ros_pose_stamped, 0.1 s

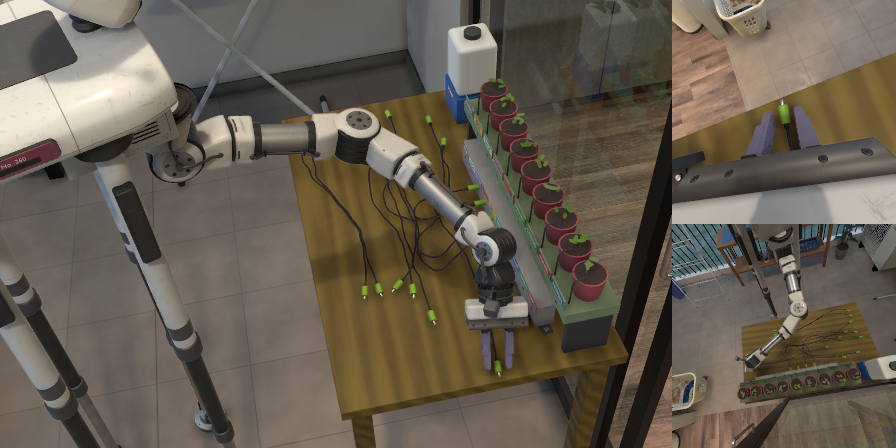R 616 -545 16, -27 -50 -82, -88 47 1, 28. Base. Camera 37 -1233 1335, 27 64 -72, 88 -47 -10
pose: {position: {x: 0.6156, y: -0.5446, z: 0.0157}, orientation: {x: 0.491, y: -0.818, z: 0.150, w: 0.257}}
gripper: {position: 0.0285}
base: {forward: 0.0000, left: 0.0000, turn_left: 0.000}

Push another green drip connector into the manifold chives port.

pose: {position: {x: 0.6155, y: -0.5444, z: 0.0149}, orientation: {x: 0.492, y: -0.818, z: 0.149, w: 0.257}}
gripper: {position: 0.0000}
base: {forward: -0.0001, left: 0.0000, turn_left: 0.000}
